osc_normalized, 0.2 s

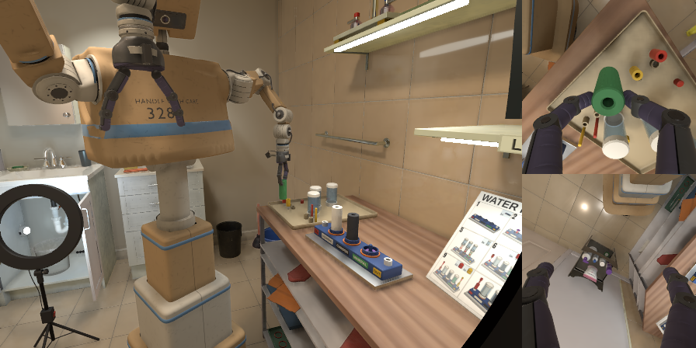R 292 -188 1272, 0 0 -100, 0 100 0, 126, tips 0 -74 146, 0 74 147. L 1 554 959, 1 1 -100, -36 93 0, 28, tips 0 22 145, 0 -23 146. Base. Camera 846 -422 1286, -70 68 -22, 70 71 -2

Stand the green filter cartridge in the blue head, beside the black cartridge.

[-0.016, -0.028, -0.001, 0.004, -0.003, 0.000, -1.00, 0.000, 0.000, 0.000, 0.000, 0.000, 0.000, -0.012, -0.022, 0.012, 0.005, -0.003, 0.000, 0.78, 0.000, 0.000, 0.000, 0.000, 0.000, 0.000, 0.066, 0.122, 0.008]
